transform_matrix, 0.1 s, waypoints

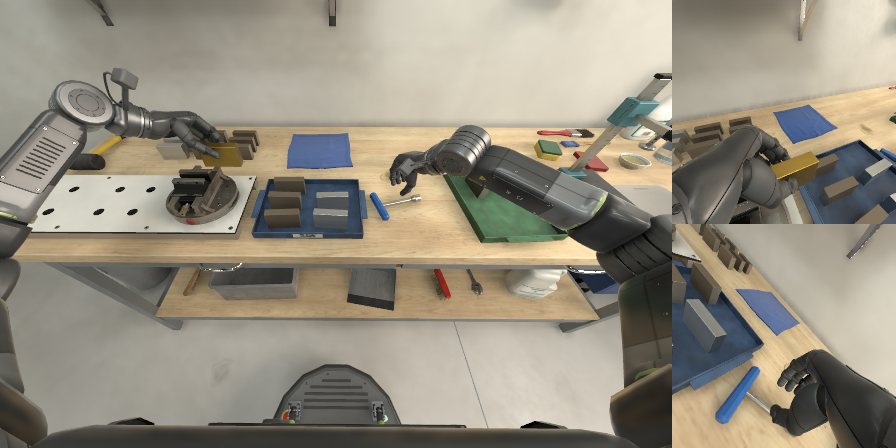R 577 -173 53, 12 4 -99, 93 36 13, 27, tips 15 26 124, 21 68 125, 4 68 125, -12 68 122, -28 71 109. L 587 300 160, 0 -62 -79, -100 7 -5, 16, tips 16 -30 124, 21 -62 126, 4 -60 126, -13 -58 122, -28 -57 109. Camera 88 2 463, 65 0 -76, 1 -100 0
right matrix: -0.357 0.926 0.120 0.577 0.934 0.355 0.037 -0.173 -0.009 0.125 -0.992 0.053; gripper: 0.027; thumb: 0.015 0.026 0.124; index: 0.021 0.068 0.125; middle: 0.004 0.068 0.125; ring: -0.012 0.068 0.122; little: -0.028 0.071 0.109
left matrix: -0.087 -0.996 -0.004 0.587 -0.785 0.071 -0.615 0.300 0.613 -0.051 -0.788 0.160; gripper: 0.016; thumb: 0.016 -0.030 0.124; index: 0.021 -0.062 0.126; middle: 0.004 -0.060 0.126; ring: -0.013 -0.058 0.122; little: -0.028 -0.057 0.109

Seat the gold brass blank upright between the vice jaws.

right matrix: -0.360 0.924 0.130 0.577 0.933 0.358 0.039 -0.173 -0.010 0.135 -0.991 0.039; thumb: 0.015 0.025 0.124
left matrix: -0.086 -0.996 -0.006 0.568 -0.785 0.071 -0.615 0.392 0.613 -0.048 -0.788 0.154; gripper: 0.001; thumb: 0.018 -0.059 0.113; index: 0.020 -0.045 0.120; middle: 0.005 -0.050 0.122; ring: -0.012 -0.054 0.121; little: -0.028 -0.056 0.109
